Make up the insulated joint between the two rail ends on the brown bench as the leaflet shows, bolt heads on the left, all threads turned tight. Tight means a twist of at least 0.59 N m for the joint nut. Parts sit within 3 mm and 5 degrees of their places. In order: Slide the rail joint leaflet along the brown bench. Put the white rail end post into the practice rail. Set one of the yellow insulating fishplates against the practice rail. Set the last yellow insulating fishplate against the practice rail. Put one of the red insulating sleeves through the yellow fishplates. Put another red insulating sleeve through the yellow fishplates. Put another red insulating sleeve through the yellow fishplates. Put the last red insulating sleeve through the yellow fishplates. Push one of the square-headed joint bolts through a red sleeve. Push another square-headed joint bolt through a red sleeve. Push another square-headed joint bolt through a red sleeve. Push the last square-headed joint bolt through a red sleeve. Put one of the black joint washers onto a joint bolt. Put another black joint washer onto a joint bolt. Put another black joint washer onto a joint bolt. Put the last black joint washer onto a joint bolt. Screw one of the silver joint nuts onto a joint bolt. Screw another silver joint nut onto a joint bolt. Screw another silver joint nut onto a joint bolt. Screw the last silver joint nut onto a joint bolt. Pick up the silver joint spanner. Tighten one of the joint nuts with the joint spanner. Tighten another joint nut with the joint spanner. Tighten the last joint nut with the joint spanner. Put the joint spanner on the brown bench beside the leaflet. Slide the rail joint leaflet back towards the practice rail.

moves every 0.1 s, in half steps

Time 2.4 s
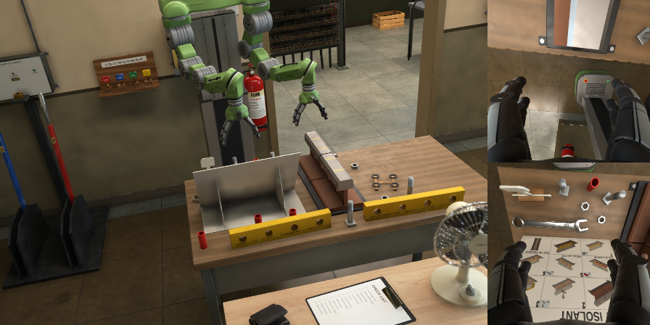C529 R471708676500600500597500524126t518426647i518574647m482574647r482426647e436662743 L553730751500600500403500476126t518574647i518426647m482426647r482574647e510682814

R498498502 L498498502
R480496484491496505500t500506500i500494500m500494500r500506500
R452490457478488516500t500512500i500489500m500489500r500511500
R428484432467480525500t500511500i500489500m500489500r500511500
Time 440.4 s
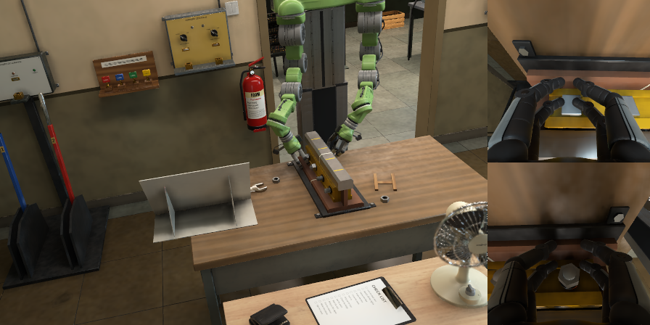C529 R538765709542591508483499599035t519475647i518526647m482525647r482474647e535704779 L572761718442581490516500401011t518514647i518486647m482486646r482514647e632705797

R505442474r500502500
R499432514
R493456548m500493498r500499500
R491512553m500492498
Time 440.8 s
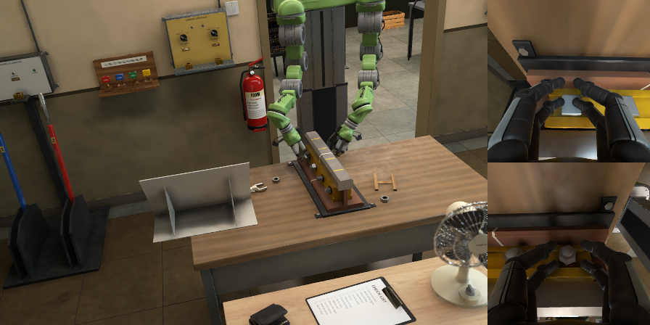C529 R538756713541591507483500599035t519475647i518526647m482526647r482475647e535700780 L573761718442581490516500401011t518514647i518486647m482486646r482514647e632706797

R493560531m500498499
R499568492 Lr500501501
R506544458r500506500
R507488450r500506500
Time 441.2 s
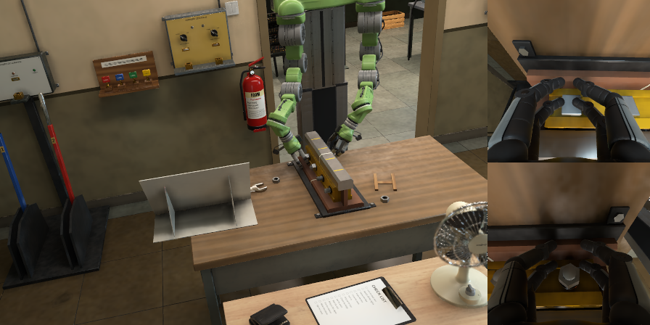C529 R538765709542591508483499599035t519475647i518526647m482525646r482474647e534704779 L572761718442581490516500401011t518514647i518486647m482486646r482514647e632705797

R507440475r500502500 Lr500501501
R499432514m500499500
R491456547m500493499
R491512553m500493499 Lr500502501
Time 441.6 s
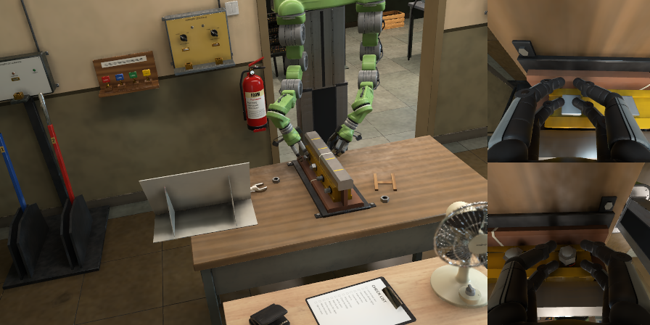C529 R538756713541591507483500599035t519475647i518526647m482526647r482475647e535700780 L573761718442581490516500401011t518514647i518486647m482486646r482514647e632706797

R495562532m500498500 Lr500502501
R499568492
R504546458
R507492452r500507499
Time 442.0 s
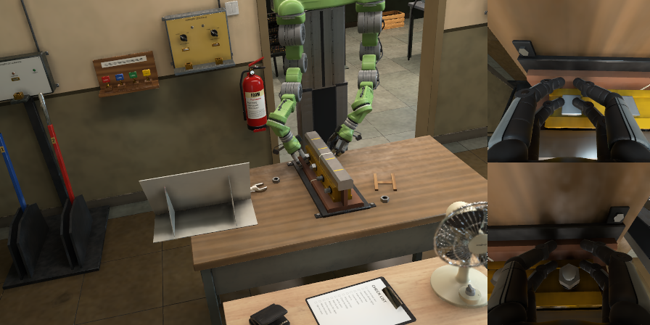C529 R538765709542590508483499599035t519475647i518526647m482525647r482474647e534704779 L572761718442581490516500401011t518514647i518486647m482486646r482514647e632705797

R507442473r500502500
R499432514 Lr500502501
R493454548m500492498
R490510555m500492498
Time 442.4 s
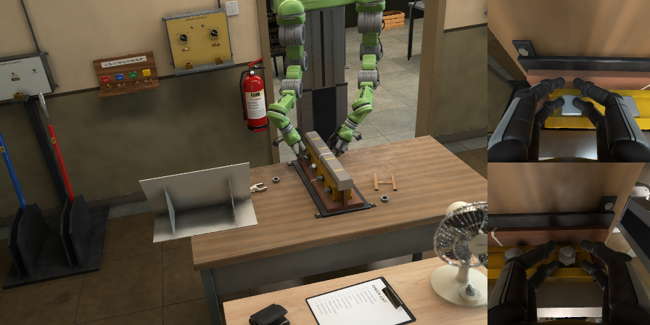C529 R538756713541591507483500599035t519475647i518526647m482526647r482475647e535700780 L573761718442581490516500401011t518514647i518486647m482486646r482514647e632706797

R495560532m500498499 Lr500502501
R499568490
R504548458m500501500
R507492454r500509499 Lr500500501
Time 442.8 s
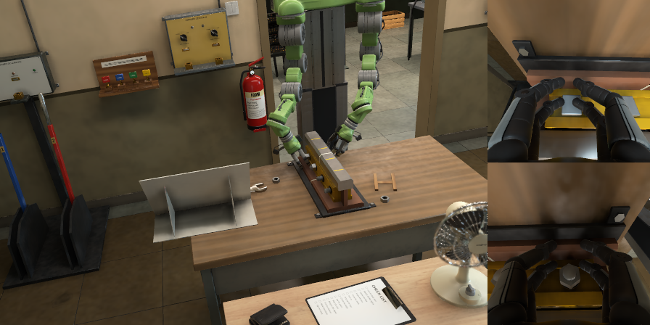C529 R538765708542590508483499599035t519475647i518526647m482525646r482474647e534704779 L572761718442581490516500401011t518514647i518486647m482486646r482514646e632705797

R507442475r500502499 Lr500501501
R499432514
R493454548m500492498r500499500
R491510553m500492499
